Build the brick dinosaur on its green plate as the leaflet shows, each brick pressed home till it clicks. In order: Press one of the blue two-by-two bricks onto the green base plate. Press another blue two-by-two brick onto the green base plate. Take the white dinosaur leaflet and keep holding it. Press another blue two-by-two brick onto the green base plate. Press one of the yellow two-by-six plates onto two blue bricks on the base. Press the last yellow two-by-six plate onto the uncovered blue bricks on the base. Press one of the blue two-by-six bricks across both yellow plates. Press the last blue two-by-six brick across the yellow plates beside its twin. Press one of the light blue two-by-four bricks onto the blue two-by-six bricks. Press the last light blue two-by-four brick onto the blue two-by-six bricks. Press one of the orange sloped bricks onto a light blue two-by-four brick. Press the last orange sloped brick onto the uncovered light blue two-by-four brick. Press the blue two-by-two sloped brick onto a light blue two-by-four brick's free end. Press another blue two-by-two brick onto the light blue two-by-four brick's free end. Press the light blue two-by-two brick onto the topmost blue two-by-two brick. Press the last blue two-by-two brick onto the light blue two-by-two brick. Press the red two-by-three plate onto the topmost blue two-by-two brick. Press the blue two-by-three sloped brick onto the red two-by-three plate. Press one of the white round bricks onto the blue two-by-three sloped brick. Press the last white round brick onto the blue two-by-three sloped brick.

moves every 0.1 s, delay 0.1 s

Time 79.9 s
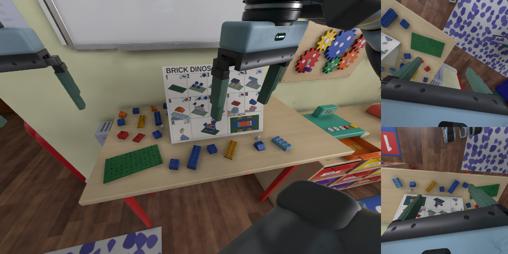C541 R523534301501600500411501454110e593508310 L427535299500600500412500452110e397501232

hold
R500498500e498503503 L500498500
R500493499e493507509 L500492500e498504504
R500487499e489507512 L501486499e497503506
R500481500e490499509 L500481500e499497506
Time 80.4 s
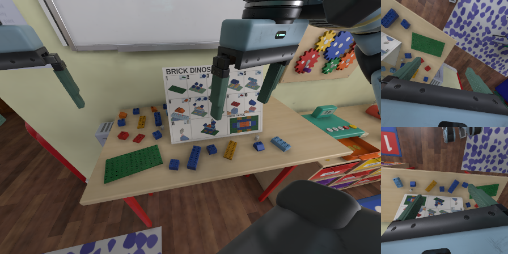C541 R523534302500600500411500454110e592511312 L427534299500600501412500452110e396503233

R500476500e494488503 L500475500e502491505
R500474500e497481499 L501474499501500500500e503489504
R501479500501500500500e500481498 L500479499e502489503
R500480500e501480497 L499480500e503487503
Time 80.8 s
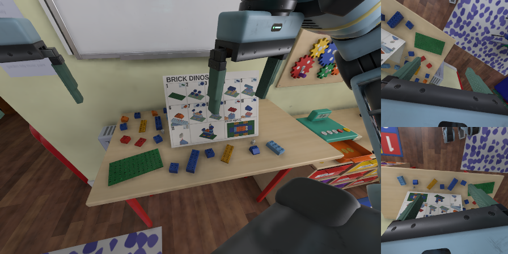C541 R522532304501600500411501454110e588515316 L426532301500600501412500452110e396509237

R500480500e501480497 L500480501e504485502
R500481499e501482498 L501482500e503486502
R500481500e501481498 L501481500e503485502
R500480500e501480497 L500479500e503484501
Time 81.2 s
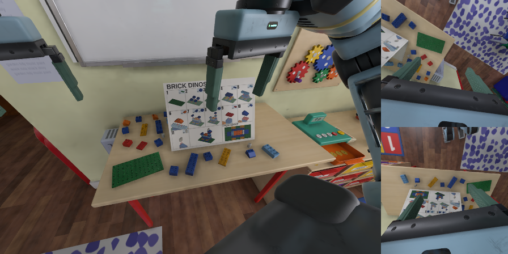C541 R521532305500600501411501454110e587515317 L425532303500600501412500452110e396511239

R500481500e501480497 L500481500e503484501
R500480500e501480497 L500481500e503484501
R500480500e501480497 L499480500e503483500
R500481500e501481497 L500481500e503483500
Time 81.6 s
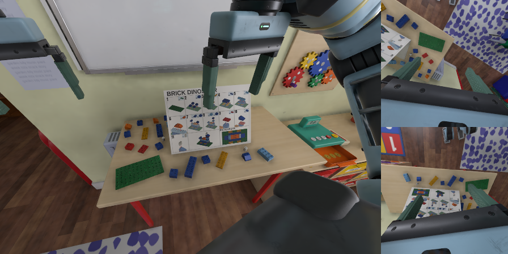C541 R520532308500600501411501454110e586515318 L424532305500600501412500452110e396514242

R499481500e501481498 L500481500e504483500
R499482500e501481497 L500482500e504482499
R500486501e502484498 L500487501e503485499
R500493501499500500500e503489499 L500495501499500500500e502490499
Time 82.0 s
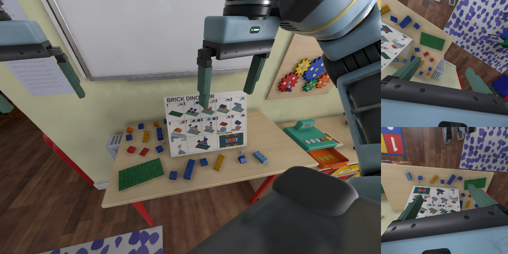C541 R518533311500600501411501454110e584516320 L422533308500600501412500452110e396515245

R499499501 L499500501
L499503501
hold
hold
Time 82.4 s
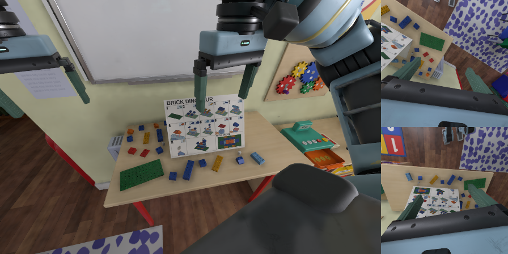C541 R517537313501600500411500454110e584517321 L421537310500600500412500452110e396517246

R501498500
hold
B502497500
B505492499
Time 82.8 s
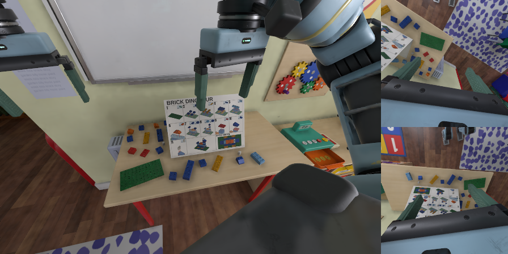C541 R517537313500600500411500454110e584517321 L422537310500600501412500452110e396517246

B508487499
B511483499
B514478498
B516475498
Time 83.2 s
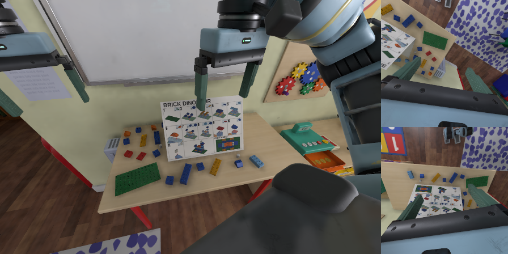C541 R517537313500600500411501454110e584517320 L422537310500600501412500452110e395517245

B518472498
B519469498
B521466497
B522464497
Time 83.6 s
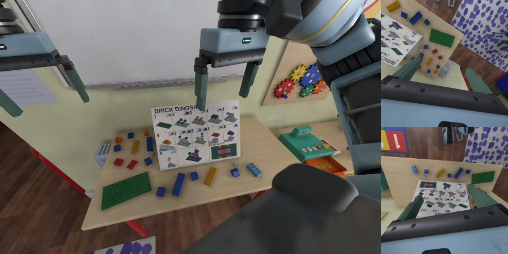C541 R517537313501600500411501454110e583517319 L422537310500600501412500452110e395516244

B523463497
B523463497
B524462497
B524463497
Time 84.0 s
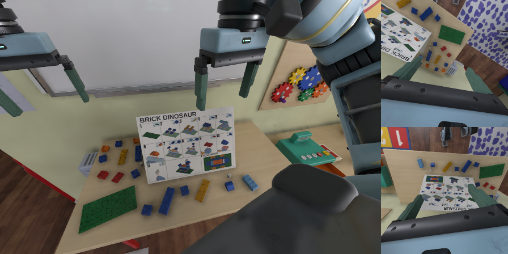C541 R517537313500600500411500454110e583517319 L422537310500600501412500452110e394516244

B523464497
B521465497
B520467498
B519470498
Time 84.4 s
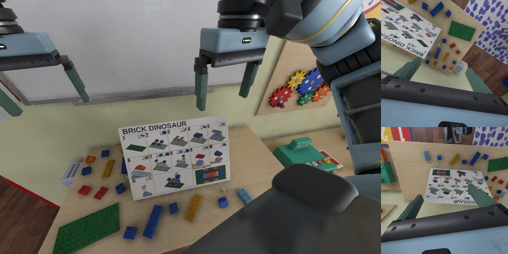C541 R517537313500600500411500454110e583517319 L422537310500600501412500452110e395516244

B517473498
B515477498
B512481499
B509485499
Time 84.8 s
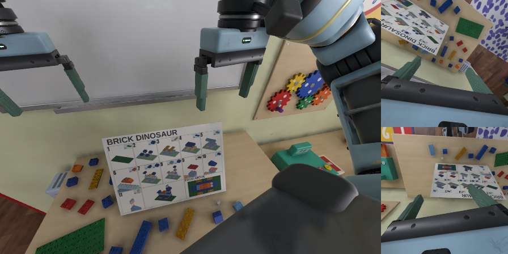C541 R517537313500600500411500454110e583517320 L421537310500600500412500452110e395516245

B507489499
B504494499
hold
hold
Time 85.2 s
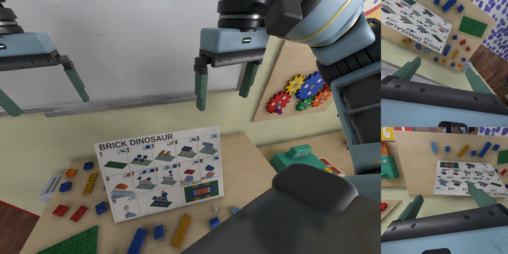C541 R517537313500600500411500454110e584517320 L421537310500600500412500452110e395516246

hold
hold
hold
hold
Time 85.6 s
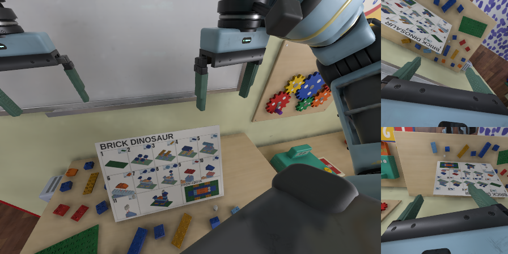C541 R517536313500600500411500454110e584517321 L422537310500600501412500452110e396516246

hold
L495508500500496500460e496499496
L489518500500492500460e490501491
L482528500500487500460e486498485
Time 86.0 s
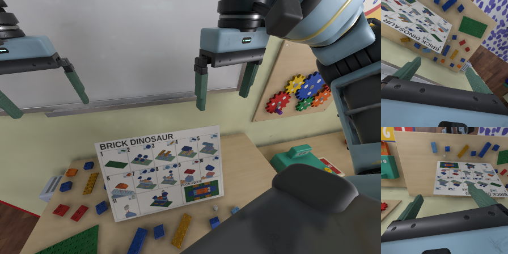C541 R517536313500600500411500454110e584517321 L420539310499600501414500449102e395516246

L476535501500483500460e485499484
L473539501500481500471e484507486
L474540501500481500500e485515491
L474541501500481500500e485519491
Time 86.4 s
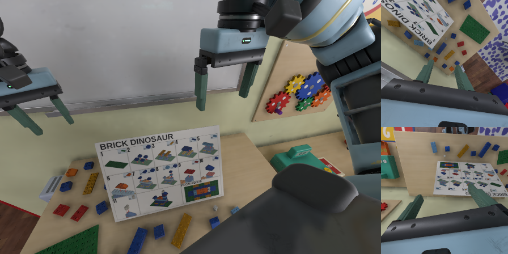C541 R517537313500600500411500454110e584517321 L410554311499600500429500429051e389517240

L474541501500481500500e486521492
L473539501500481500500e488518493
L474541500500481500500
L474540501500481500500
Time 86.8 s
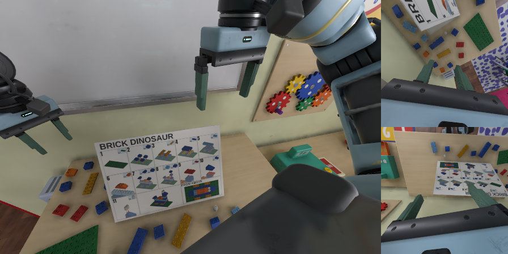C541 R517536313500600500411500454110e584517321 L399572311499600500452500412051e383525237

L474541501500481500500
L473541501500481500500
L474541501500481500500
L474540501500481500500
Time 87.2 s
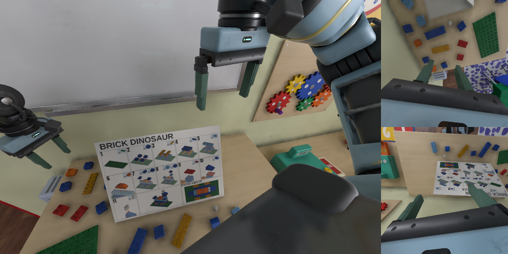C541 R517536313500600500411500454110e584517321 L389587311500600500476500403051e380534235

L474540501501481500500
L473540501501481500500
L473541501500481500500
L474540501500482501500
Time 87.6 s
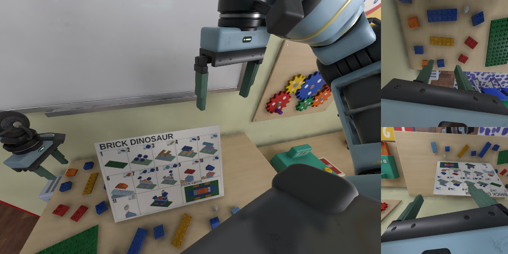C541 R517536313500600500411500454110e584517321 L376607312500600500508500400051e379543235

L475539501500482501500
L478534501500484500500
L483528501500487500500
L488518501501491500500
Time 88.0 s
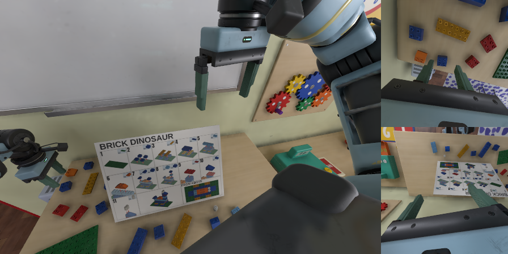C541 R517536313500600500411500454110e584517321 L365623312500600499533499406051e381552238

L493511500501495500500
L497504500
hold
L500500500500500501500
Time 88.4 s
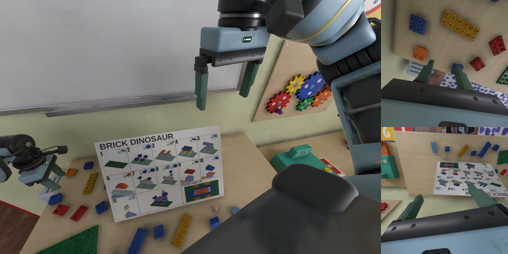C541 R517536313500600500411500454110e584517321 L363627312501600500539500408051e383556240

hold
hold
L499500490500499500500
L499500478500498500500
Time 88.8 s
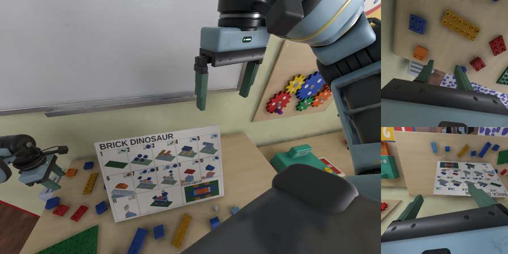C541 R517536313500600500411500454110e584517321 L363627312500600500539500408051e383556239

L498499469500497500500
L498499467500497499500
L498500475500498499500
L499500485
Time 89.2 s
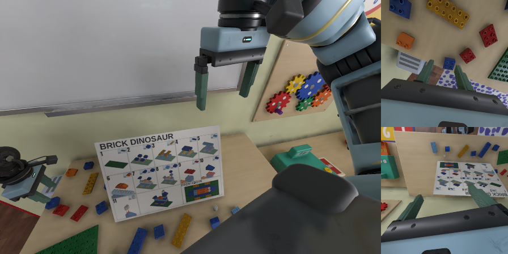C541 R517536313500600500411500454110e584517321 L362627299500600500543500410051e374554227

L500500494499499500500
hold
hold
hold
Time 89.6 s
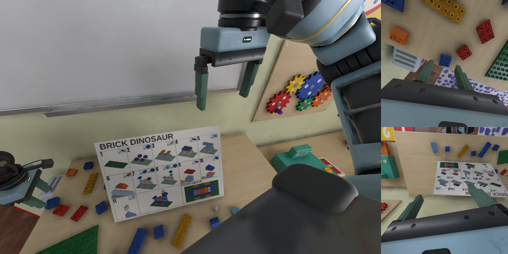C541 R517536313500600500411500454110e584517321 L362627297500600500544500410051e372553223

hold
L500508499
L499516498500499500500
L499520498
L500519499
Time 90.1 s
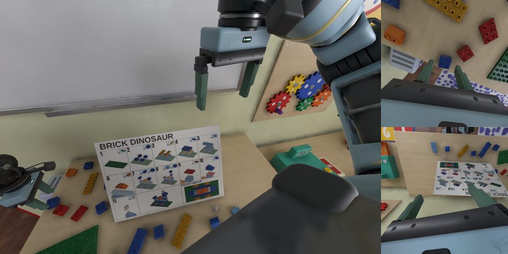C541 R517536313500600500411500454110e584517321 L361630296500600500545500411051e372555223

L500515500
L500510500
L500505500
hold
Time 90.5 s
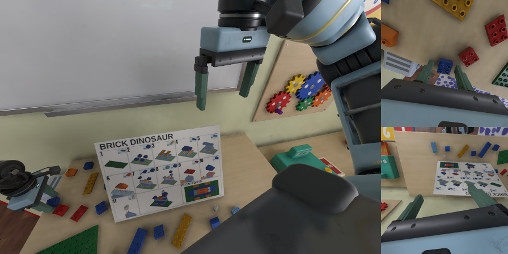C541 R517536313500600500411500454110e584517321 L362637296500600500545500411051e373558224

hold
L500500500500500500460
L500500500500500500460
L500500500500500500460
L500500500500500500469
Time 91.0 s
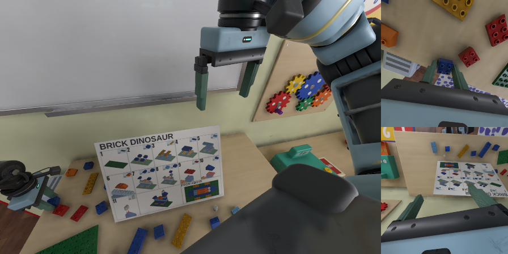C541 R517536313500600500411500454110e584517321 L361637296500600500545500411031e373558224

hold
hold
L500489499
L502478497
L507476491
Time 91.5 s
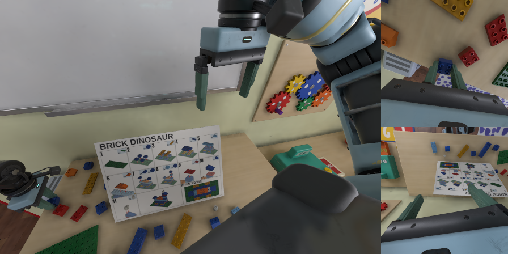C541 R517536313500600500411500454110e584517321 L362636296500600500545500411031e373557224

L514482482
L522489470500501500500
L529496461e488491464
L532501457500501499500e490493464
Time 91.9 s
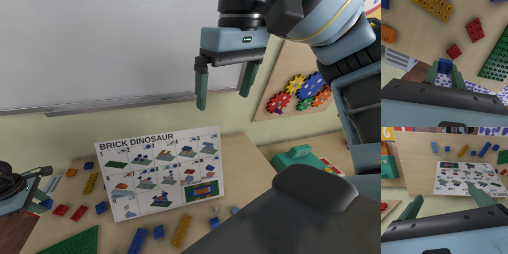C541 R517536313500600500411500454110e584517321 L367628288499600500544500410031e369552214

L533503457
L532507458499501499500
L528507463
L522507472
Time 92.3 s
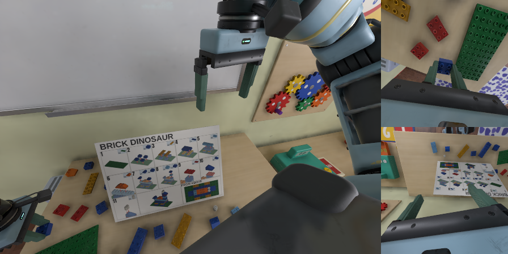C541 R517537313500600500411500454110e584517321 L381629270500600500543500410031e365551199

L515506481
L508503490
L502501497
hold
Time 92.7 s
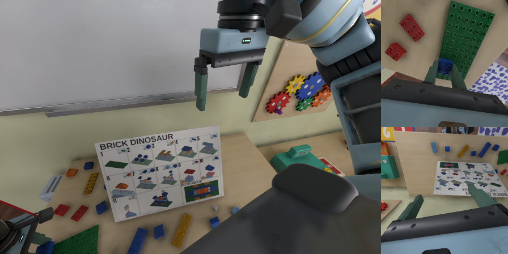C541 R517537313500600500411500454110e584517321 L388632261500600500543500410031e364552193

hold
hold
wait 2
L500505501500501501500
L499510501
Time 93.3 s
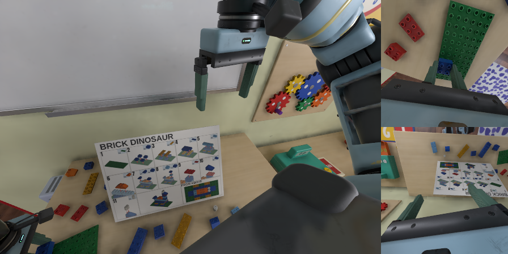C541 R517537313500600500411500454110e584517321 L388632261500600500543500410031e364552193

L499509501500500501500
L500505501
L500504500
L500504500
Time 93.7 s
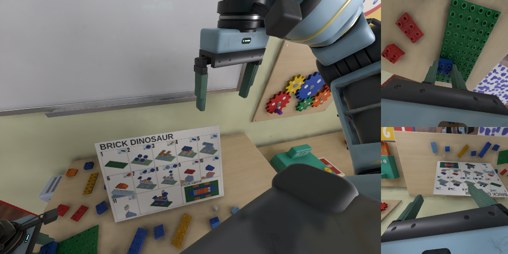C541 R517537313500600500411500454110e584517321 L388635262499600500542500409031e365554194

L500503500
hold
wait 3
L500506500
L500509500
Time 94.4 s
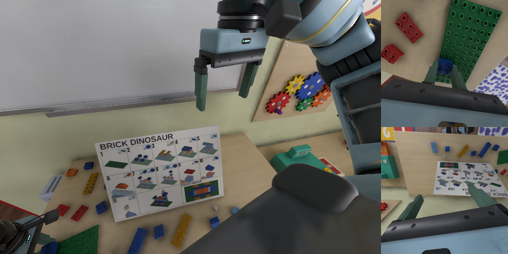C541 R517537313500600500411500454110e584517321 L388636262499600500542500409031e364554194

L500511500
L500511500
hold
hold
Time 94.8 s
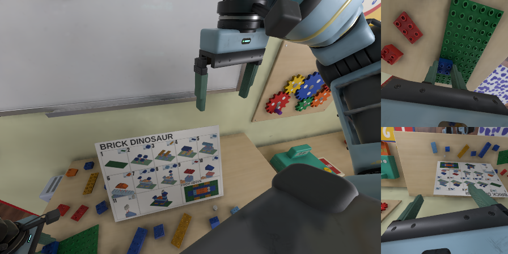C541 R517537313500600500411500454110e584517321 L387637262499600500543500409031e364554195

L500506499
L500501499e499496499
hold
L500500500
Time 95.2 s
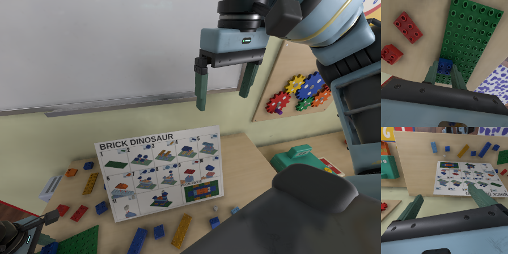C541 R517536313500600500411500454110e584517321 L388636262499600500543500409031e365553194

hold
hold
L500500500500500500513
hold
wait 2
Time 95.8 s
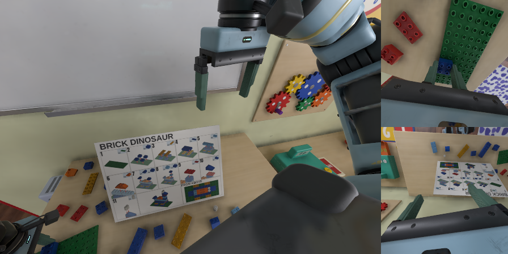C541 R517536313500600500411500454110e584517321 L388636262499600500542500409031e365553194

hold
hold
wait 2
L501490500
L504481501
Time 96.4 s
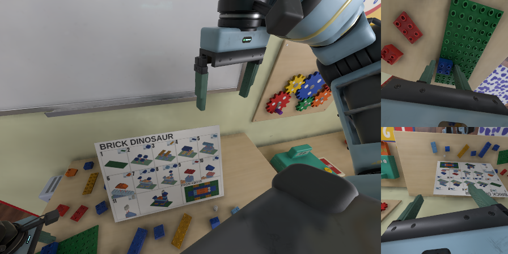C541 R517536313500600500411500454110e584517321 L388636262499600500542500409044e365553194

L514480502500501500500
L527486503500501500508
L539493506500501500500
L547498507500502500500
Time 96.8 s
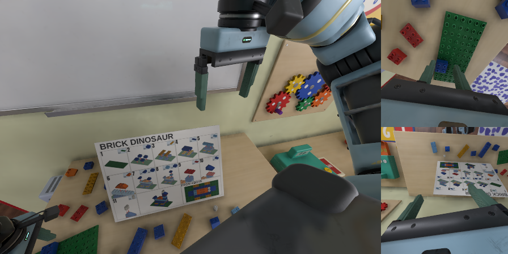C541 R517536313500600500411500454110e584517321 L392629262499600500542500409044e365551195

L552501507e506503535
L553501507500502499500e509503538
L552500507e512505540
L552500506500502500500e515507542
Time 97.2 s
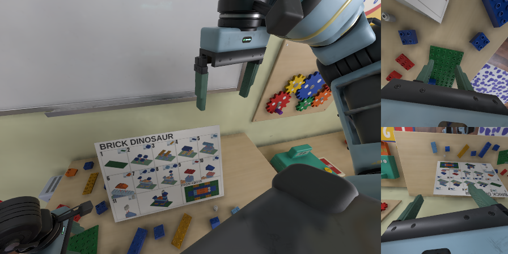C541 R517536313500600500411500454110e584517321 L415629266499600500539501408052e367553210

L552501506500502500500e519507544
L552500507500502499500e522508543
L552500507500502499500
L552501507
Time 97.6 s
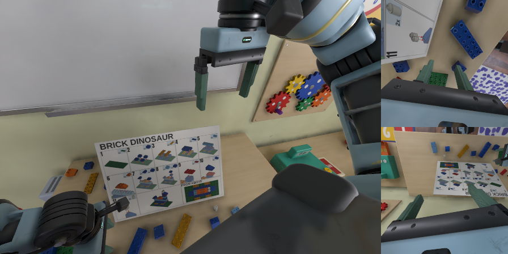C541 R517536313500600500411500454110e584517321 L438629269499600500537501407052e375556228

L552500507500502500500
L549500506
L543500506500502499500
L534500505
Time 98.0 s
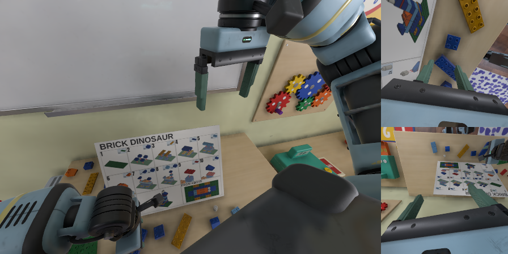C541 R517536313500600500411500454110e584517321 L460629271499600500534500406052e389560246

L522501503e518501515
L512501501
L505500501
hold
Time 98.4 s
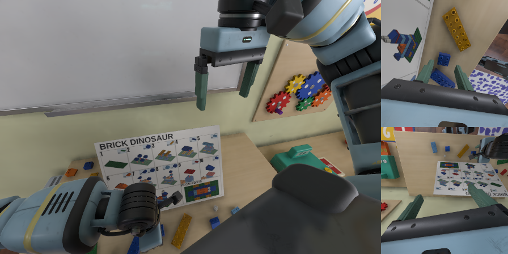C541 R517536313500600500411500454110e584517321 L471629273500600500533500406052e398561253

L500500500
hold
hold
L498511501
L498521503
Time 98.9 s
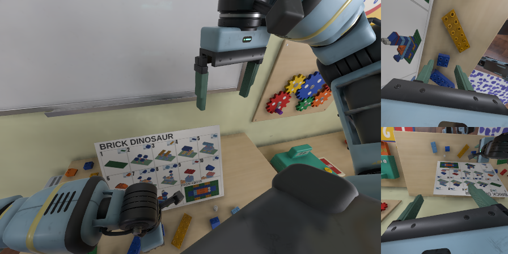C541 R517536313500600500411500454110e584517321 L471629273500600500533500406052e398561253

L498522502
L500517501
L500510500
hold
